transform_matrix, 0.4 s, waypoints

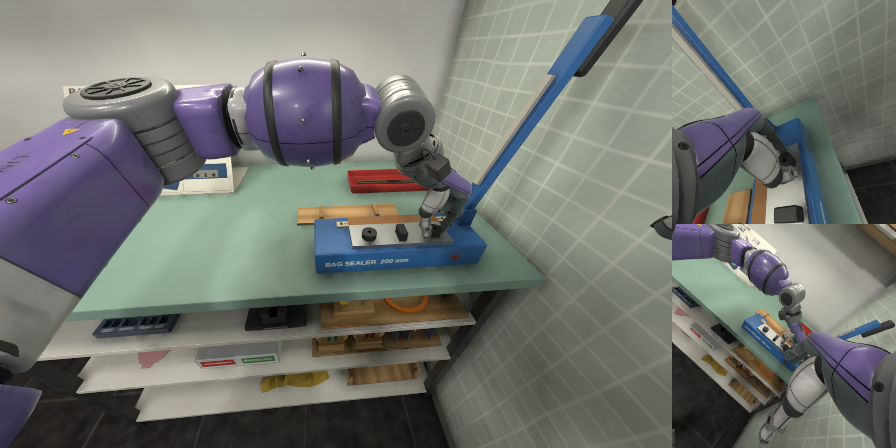R 338 -152 261, 0 0 -100, 80 60 -1, 96, tips 15 -12 123, 21 106 124, 4 106 125, -13 107 122. L 578 -16 82, 0 0 -100, -67 74 0, 10, tips 17 -29 124, 15 -64 125, 7 -44 62, -10 -43 56. Base. Head 22 37. Camera 215 32 335, 74 30 -61, 37 -93 0
right matrix: -0.600 0.800 -0.003 0.338 0.800 0.600 -0.005 -0.152 -0.002 -0.006 -1.000 0.261; gripper: 0.096; thumb: 0.015 -0.012 0.123; index: 0.021 0.106 0.124; middle: 0.004 0.106 0.125; ring: -0.013 0.107 0.122
left matrix: -0.740 -0.672 0.001 0.578 -0.672 0.740 0.000 -0.016 -0.001 -0.001 -1.000 0.082; gripper: 0.010; thumb: 0.017 -0.029 0.124; index: 0.015 -0.064 0.125; middle: 0.007 -0.044 0.062; ring: -0.010 -0.043 0.056
base: 0.000 0.000 0.000
head: 0.380 0.651

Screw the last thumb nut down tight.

right matrix: -0.600 0.800 -0.003 0.338 0.800 0.600 -0.005 -0.152 -0.002 -0.005 -1.000 0.261
left matrix: -0.980 -0.199 0.001 0.578 -0.199 0.980 0.000 -0.016 -0.001 0.000 -1.000 0.083; gripper: 0.000; thumb: 0.014 -0.044 0.119; index: 0.018 -0.049 0.121; middle: 0.007 -0.045 0.062
